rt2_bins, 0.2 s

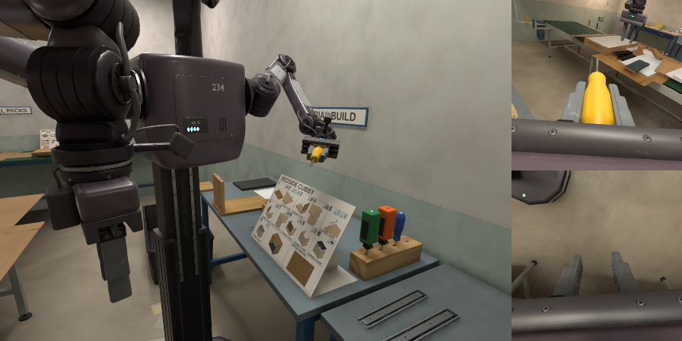R 444 -290 367, 0 0 -100, 100 0 0, 36. L 284 258 415, 52 -85 -13, -84 -53 10, 27. Base. Camera 746 -325 556, -76 60 -24, 62 78 0

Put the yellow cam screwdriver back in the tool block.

0 128 128 128 128 128 128 172 144 160 132 127 148 147 255 128 128 128
